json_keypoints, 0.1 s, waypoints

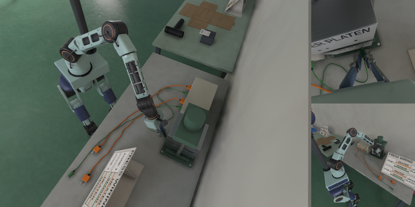R 679 135 86, 40 16 -90, 38 -92 0, 13. Base. Camera 923 -224 1071, -37 40 -84, 66 74 6
{"arm": {"points": [630.9, 115.9, 194.0, 672.2, 150.5, 85.5, 684.8, 120.3, 85.7]}, "base": [0.0, 0.0, 0.000]}

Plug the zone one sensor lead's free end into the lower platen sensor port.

{"arm": {"points": [647.3, 121.2, 193.7, 691.2, 151.2, 85.6, 699.1, 132.8, 85.6]}, "base": [0.1, 0.3, 0.000]}
